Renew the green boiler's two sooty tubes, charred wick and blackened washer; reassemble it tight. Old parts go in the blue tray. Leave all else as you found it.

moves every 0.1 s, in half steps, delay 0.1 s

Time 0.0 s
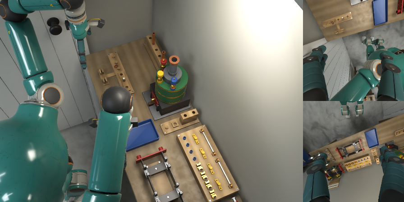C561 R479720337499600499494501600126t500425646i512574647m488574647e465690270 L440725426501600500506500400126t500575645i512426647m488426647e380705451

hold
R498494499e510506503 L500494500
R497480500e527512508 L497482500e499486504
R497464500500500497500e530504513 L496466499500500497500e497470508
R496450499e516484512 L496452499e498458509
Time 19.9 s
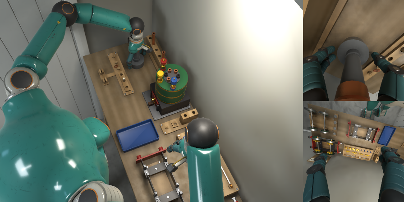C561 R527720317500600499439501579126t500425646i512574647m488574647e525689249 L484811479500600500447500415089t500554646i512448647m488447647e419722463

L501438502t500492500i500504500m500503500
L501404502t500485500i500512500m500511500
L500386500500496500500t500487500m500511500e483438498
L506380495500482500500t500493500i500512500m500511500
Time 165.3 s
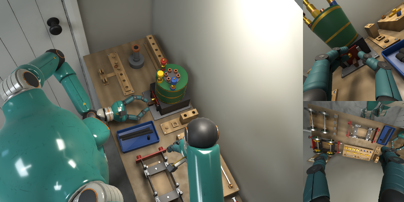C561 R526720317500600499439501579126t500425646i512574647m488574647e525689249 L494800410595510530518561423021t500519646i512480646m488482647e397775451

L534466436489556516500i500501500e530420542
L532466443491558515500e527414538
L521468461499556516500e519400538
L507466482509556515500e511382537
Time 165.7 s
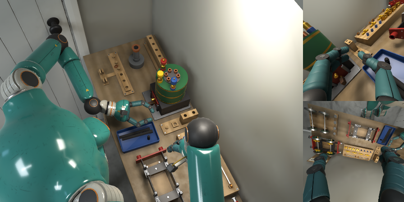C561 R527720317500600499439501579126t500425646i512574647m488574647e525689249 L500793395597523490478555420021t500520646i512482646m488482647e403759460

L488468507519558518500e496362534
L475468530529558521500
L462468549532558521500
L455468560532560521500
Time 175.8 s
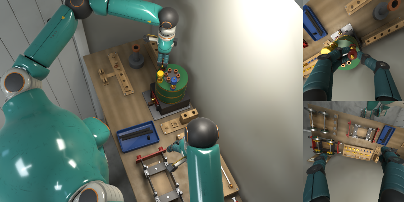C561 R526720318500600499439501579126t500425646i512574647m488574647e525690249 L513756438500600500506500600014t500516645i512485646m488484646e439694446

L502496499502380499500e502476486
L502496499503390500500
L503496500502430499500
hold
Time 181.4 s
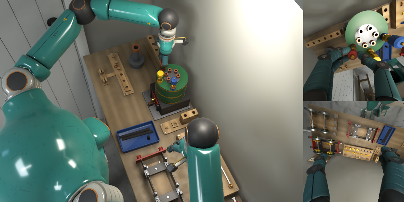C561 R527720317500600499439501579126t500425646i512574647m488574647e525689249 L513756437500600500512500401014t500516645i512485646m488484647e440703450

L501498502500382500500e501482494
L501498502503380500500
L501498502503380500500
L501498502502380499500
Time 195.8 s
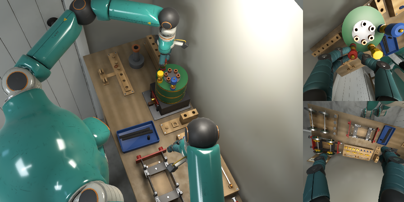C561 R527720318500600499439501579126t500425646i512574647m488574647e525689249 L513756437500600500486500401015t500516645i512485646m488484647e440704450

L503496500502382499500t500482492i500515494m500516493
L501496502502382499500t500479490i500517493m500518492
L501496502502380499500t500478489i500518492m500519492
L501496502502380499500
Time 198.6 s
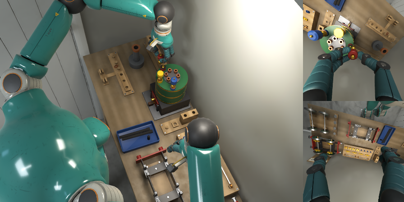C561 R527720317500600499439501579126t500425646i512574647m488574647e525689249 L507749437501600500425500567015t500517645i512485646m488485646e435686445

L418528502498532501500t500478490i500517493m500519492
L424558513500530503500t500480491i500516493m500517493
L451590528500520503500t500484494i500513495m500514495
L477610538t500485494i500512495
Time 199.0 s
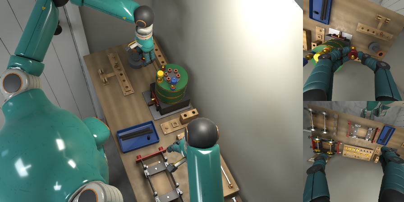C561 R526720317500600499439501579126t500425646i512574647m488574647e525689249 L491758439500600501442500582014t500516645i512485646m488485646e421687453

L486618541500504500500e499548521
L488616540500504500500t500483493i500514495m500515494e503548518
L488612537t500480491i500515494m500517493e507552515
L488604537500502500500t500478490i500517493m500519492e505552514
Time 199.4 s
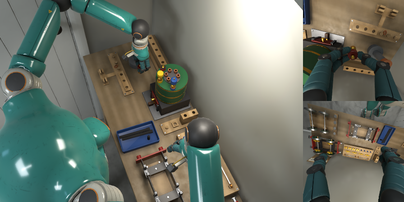C561 R527720318500600499439501579126t500425646i512574647m488574647e525689249 L488783448500600500445500583015t500517645i512486646m488485647e420697458

L490584530e505542509
L493568521500502500500
L497548512
L499538506t500482492i500515494m500516493
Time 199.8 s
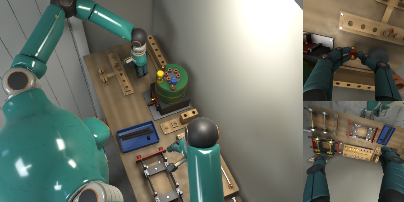C561 R527720318500600499439501579126t500425646i512574647m488574647e525689249 L487801454499600500446500584014t500516645i512486646m488485647e421707460

L500534503t500485494i500512495m500514495
L500528500
L499516498502500499500
Lt500490496i500508497m500509497
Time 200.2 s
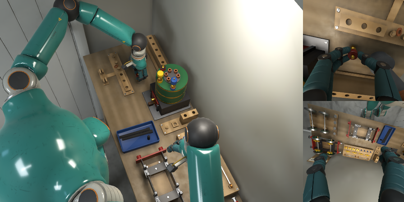C561 R527720318500600499439501579126t500425646i512574647m488574647e525689249 L487808454500600500446500584015t500517645i512485646m488484647e423712461

Lt500498499i500502499m500502499
Lt500501500i500499500m500499500
Lt500502500i500498500m500498500
Lt500503500i500497500m500497500
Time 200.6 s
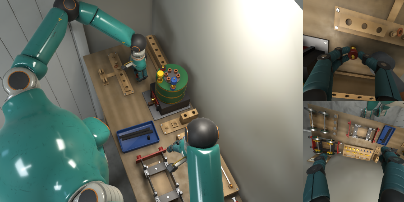C561 R527720317500600499439501579126t500425646i512574647m488574647e525689249 L486808454500600500446500584018t500519646i512484647m488483647e423712461

Lt500505500i500494500m500495500
Lt500508500i500491500m500491500
Lt500506500m500493500
hold
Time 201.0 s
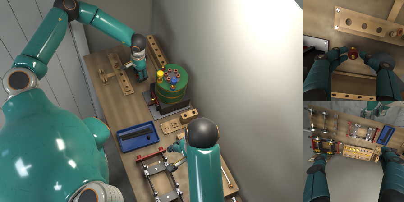C561 R527720317500600499439501579126t500425646i512574647m488574647e525689249 L486808454500600500446500584031t500525646i512477647m488476647e423712461

hold
hold
hold
L500476500
L502450499
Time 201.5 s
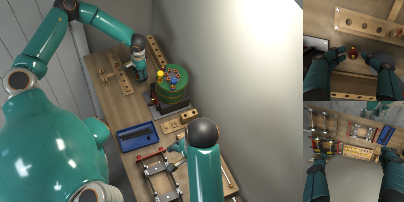C561 R527720318500600499439501579126t500425646i512574647m488574647e525689249 L486807454500600500446500584036t500527646i512474647m488474647e423712461

L499424493
L495414486
L491416482
L488432479
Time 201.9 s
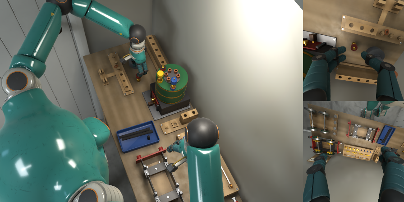C561 R527720317500600499439501579126t500425646i512574647m488574647e525689249 L486793453500600501446500584036t500527646i512474647m488474647e419704461

L491448482
L493464488
L496482495
L499496498
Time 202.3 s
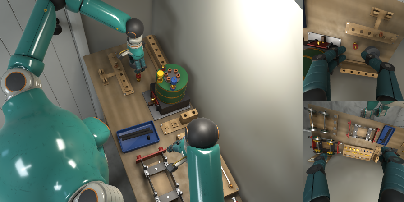C561 R527720317500600499439501579126t500425646i512574647m488574647e525689249 L484780449500600501446500584036t500527646i512474647m488474647e415698460

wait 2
Lt500502501i500498501m500498501
Lt500514504i500486503m500486503
Lt500528504i500472503m500469503
Lt500540500i500460500m500461500
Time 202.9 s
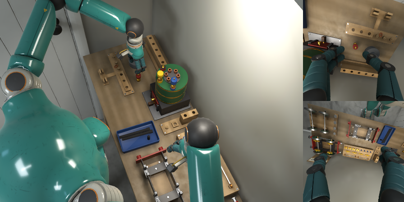C561 R527720317500600499439501579126t500425646i512574647m488574647e525689249 L484780448500600500446500584053t500535649i512466649m488466649e414698460

Lt500535496i500469498m500466497
Lt500521495i500479496m500480496
Lt500509497
hold
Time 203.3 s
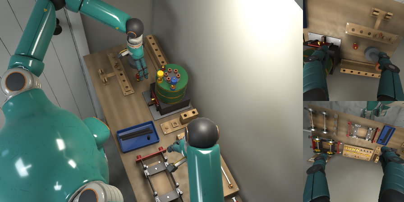C561 R527720317500600499439501579126t500425646i512574647m488574647e525689249 L484780449500600500446500584126t500574646i512429648m488427648e414698460

Lt500501499
L504486495t500491500i500508500m500508500e504486495
L511462484t500488500i500512500m500512500
L519432473t500488500i500511500
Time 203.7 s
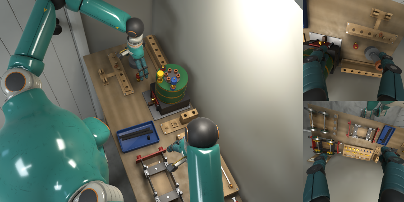C561 R527720318500600499439501579126t500425646i512574647m488574647e525689249 L484778448500600500446500584121t500570646i512432647m488431648e415697459

L525406463t500491499i500510499m500509499
L532396460500510500500t500493499i500510499m500510499
L541400461498530501500t500495500i500511500m500511500
L545422470498554501500t500494500i500512499m500512500
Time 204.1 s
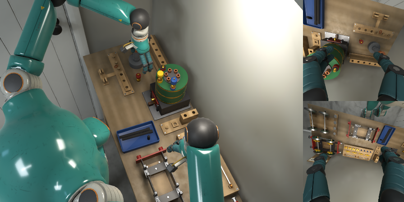C561 R526720317500600499439501579126t500425646i512574647m488574647e525689249 L490758440500600501451500587095t500558645i512446646m488445647e417689455

L548454483498576501500t500493500i500512495m500512497
L548480496498590501500t500492500i500512490m500512493
L544496501500594500500t500492500i500513486m500513486e539514488
L542502503499594498500t500492497i500512489m500512487
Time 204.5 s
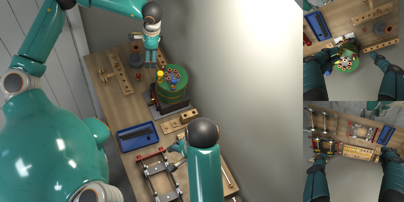C561 R527720317500600499439501579126t500425646i512574647m488574647e525689249 L500749437500600500508500600071t500550645i512462639m488461642e427688451

L542502503499594498500t500491493i500511494m500510491
L538506503500588500500t500491490i500508498m500510497
L534504504500578500500t500487487m500506499
L525502503500562500500t500489491m500504500
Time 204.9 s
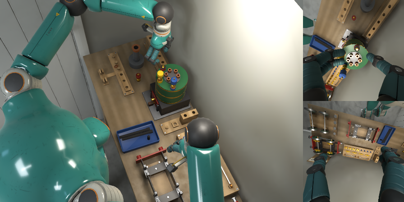C561 R527720317500600499439501579126t500425646i512574647m488574647e525689249 L509749437500600500569500572046t500538637i512475631m488474631e435692449

L520502503500544500500t500492495
L511502501500526500500t500495498
L504502499500512500500t500498501
Lt500497500
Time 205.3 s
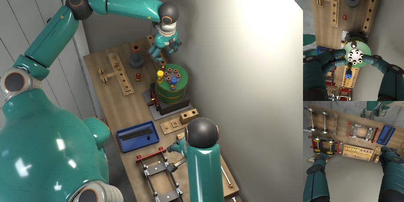C561 R527720317500600499439501579126t500425646i512574647m488574647e525689249 L513750438500600500587500550033t500527629i512476631m488477631e439695447

hold
hold
hold
L500522503t500499500
L498544501
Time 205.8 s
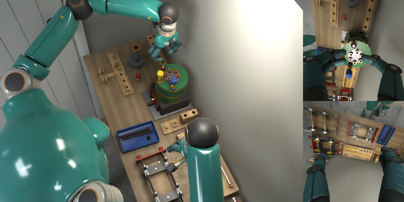C561 R527720317500600499439501579126t500425646i512574647m488574647e525689249 L513750438500600500587500549031t500525630i512476631m488477631e439695447

L498558501
L498556501
L498548501
L498538501
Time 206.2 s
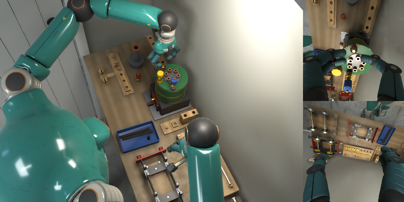C561 R527720318500600499439501579126t500425646i512574647m488574647e525689249 L512761438500600500587500549030t500524630i512477631m488477631e439700449

L500532500
L500526500
L500516500
hold
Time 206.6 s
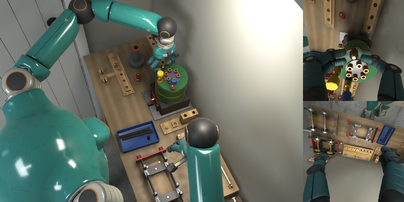C561 R527720317500600499439501579126t500425646i512574647m488574647e525689249 L512768438500600500587500550030t500524630i512477631m488477631e439704450

hold
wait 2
L499498498t500496500i500504500m500504500
Li500505500m500505500
Lt500496500i500505500m500505500
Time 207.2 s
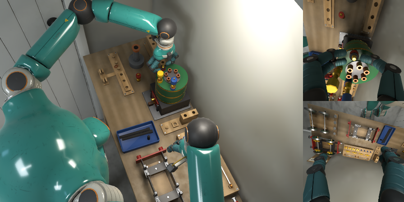C561 R527720317500600499439501579126t500425646i512574647m488574647e525689249 L512769438500600500587500550027t500522630i512478631m488478631e439704450

Lt500497500i500505500m500505500
Lt500497500i500505500m500505500
Lt500500499i500505500m500505500
Lt500502500i500505500m500505500
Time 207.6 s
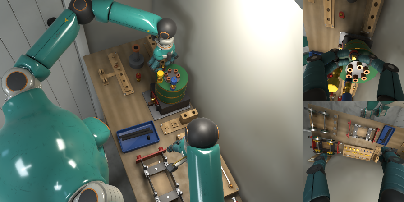C561 R527720317500600499439501579126t500425646i512574647m488574647e525689249 L512769438500600500587500550017t500519630i512484631m488484631e439704450

Lt500503500i500505500m500505500
Lt500502500i500505500m500505500
Li500505500m500500499
Li500505500
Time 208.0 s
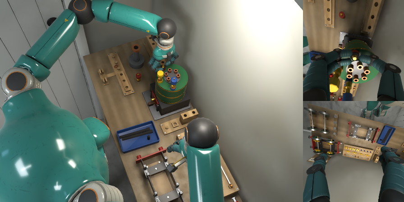C561 R526720317500600499439501579126t500425646i512574647m488574647e525689249 L512768438500600500587500549015t500521630i512490631m488488631e439704450

Lt500497500i500503500m500501500
Lt500495499i500501499m500503500
Lt500494498i500501498m500504499
Lt500497499
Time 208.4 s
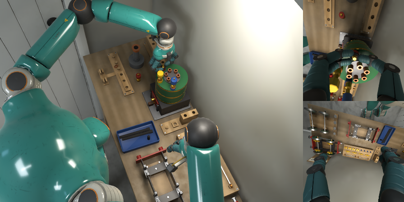C561 R526720317500600499439501579126t500425646i512574647m488574647e525689249 L512768438500600500587500550011t500519629i512492631m488489631e439704450

Li500501499m500503499
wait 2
L502498499
L502494499m500503498
L502484499
L502474499
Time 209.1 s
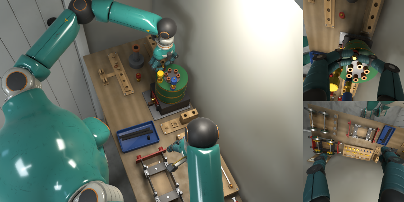C561 R527720318500600499439501579126t500425646i512574647m488574647e525689249 L512768438500600500587500550011t500519629i512492630m488489631e439704450

L502462499m500504498e498476494
L500452500e498472491
L498442501
L496438501i500501500
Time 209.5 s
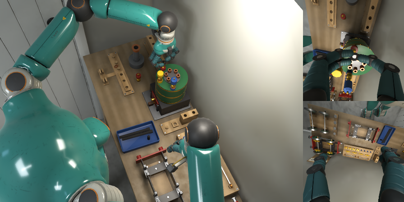C561 R527720317500600499439501579126t500425646i512574647m488574647e525689249 L512758438500600500587500549011t500519630i512492630m488489631e439699449

L480454497
L462468497
L437486493
L418504482
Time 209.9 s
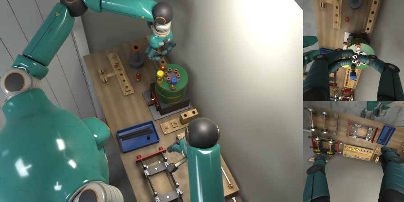C561 R527720317500600499439501579126t500425646i512574647m488574647e525689249 L506749437500600500587500549011t500519630i512492631m488489631e434694450

L423530459500496500500
L439554434500494500500
L462572415498494501500m500503498e502508503
L483578409498494501500
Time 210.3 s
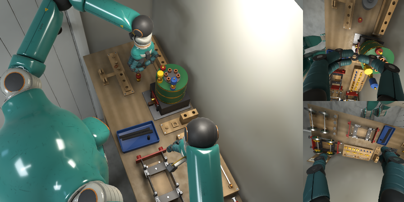C561 R526720318500600499439501579126t500425646i512574647m488574647e525689249 L491758426501600501585499552011t500519630i512492631m488489631e423693455

L491578406500492500500
L492578408500492500500
L490580409498492501500
L489580407497492500500
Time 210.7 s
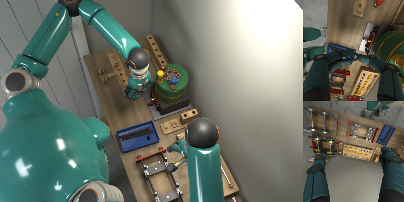C561 R527720317500600499439501579126t500425646i512574647m488574647e525689249 L489773409500600501583499556011t500519630i512492631m488489631e432697453

L492578408499492498500
L492578411500492500500
L492568421500494500500e561534455
L491558433499494498500e551530458
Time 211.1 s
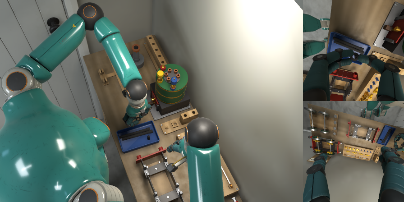C561 R527720317500600499439501579126t500425646i512574647m488574647e525689249 L486793386499600500579500562011t500519630i512492631m488489631e447705445

L495542451
L496530465500498500500
L499512483
L499504496
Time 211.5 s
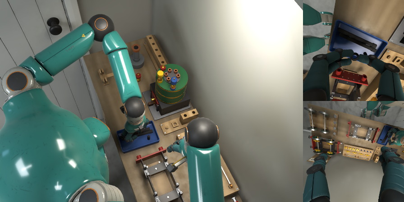C561 R527720318500600499439501579126t500425646i512574647m488574647e525690249 L485801377500600500577500564011t500519630i512492631m488489631e456711437

hold
hold
L500500500
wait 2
L497518502
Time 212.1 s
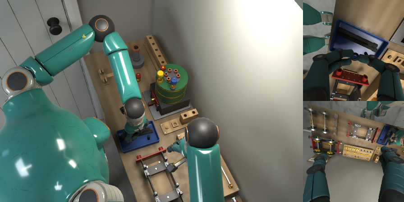C561 R527720317500600499439501579126t500425646i512574647m488574647e525689249 L485801376500600500577500564011t500519630i512492631m488489631e456711437

L495536504
L495544504
L498540501
L499536498
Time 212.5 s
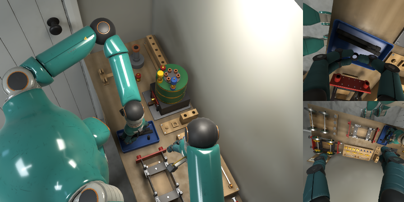C561 R527720318500600499439501579126t500425646i512574647m488574647e525690249 L484807377500600500577500564011t500519630i512492631m488489631e457716437

L499530498
L500518500
Li500499500m500502499
Lt500499500i500499500m500501500
